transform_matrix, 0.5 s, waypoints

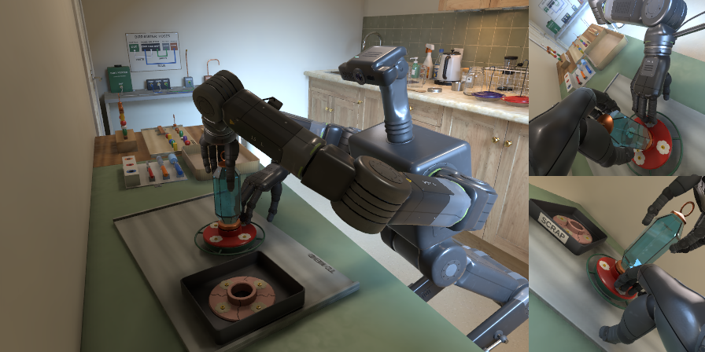R 466 -23 895, 30 14 -94, 86 40 33, 68, tips 15 5 125, 21 88 126, 4 89 125, -12 89 122, -27 88 110. L 545 16 1025, 0 1 -100, 16 99 1, 59, tips 16 -10 125, 21 -83 125, 4 -85 126, -12 -78 122, -28 -80 110. Base. Camera 713 766 1332, -29 -88 -37, -95 32 -2
right matrix: -0.424 0.856 0.297 0.466 0.906 0.401 0.140 -0.023 0.001 0.328 -0.945 0.895; gripper: 0.068; thumb: 0.015 0.005 0.125; index: 0.021 0.088 0.126; middle: 0.004 0.089 0.125; ring: -0.012 0.089 0.122; little: -0.027 0.088 0.110
left matrix: -0.988 0.157 0.003 0.545 0.157 0.987 0.012 0.016 -0.001 0.012 -1.000 1.025; gripper: 0.059; thumb: 0.016 -0.010 0.125; index: 0.021 -0.083 0.125; middle: 0.004 -0.085 0.126; ring: -0.012 -0.078 0.122; little: -0.028 -0.080 0.110
base: 0.000 0.000 0.000

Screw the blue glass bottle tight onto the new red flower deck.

right matrix: -0.421 0.864 0.276 0.465 0.907 0.401 0.130 -0.023 0.002 0.305 -0.952 0.889; gripper: 0.054; thumb: 0.015 0.006 0.125; index: 0.021 0.089 0.126; middle: 0.004 0.080 0.125; little: -0.027 0.091 0.108
left matrix: -0.666 -0.746 -0.001 0.544 -0.746 0.666 0.003 0.013 -0.001 0.003 -1.000 1.026; gripper: 0.068; thumb: 0.015 -0.005 0.125; index: 0.021 -0.088 0.125; middle: 0.004 -0.088 0.126; ring: -0.012 -0.089 0.122; little: -0.028 -0.090 0.109
